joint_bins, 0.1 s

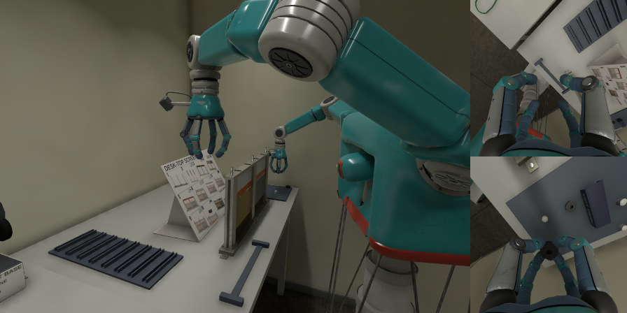R joints 82 106 -114 84 -66 58 -111, 323 -673 133, 1 0 -100, 10 -100 0, 20, tips 0 -16 122, 18 0 122, 0 18 122, -16 0 122. L joints 116 48 -91 81 -61 91 48, 499 152 373, 0 0 -100, 99 -11 0, 50, tips 0 32 123, 32 0 123, 0 -32 123, -32 0 123. Torso joints 399. Base. Camera 335 708 477, 16 -97 -19, -98 -17 3

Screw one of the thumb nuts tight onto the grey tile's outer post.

132 131 133 134 123 136 121 12 128 128 128 128 128 128 128 128 128 128 128 128 128 128 128 128 128 128 128 101 128 128 128 128 128 128 128 128 128 128 128 128 128 128 128 128
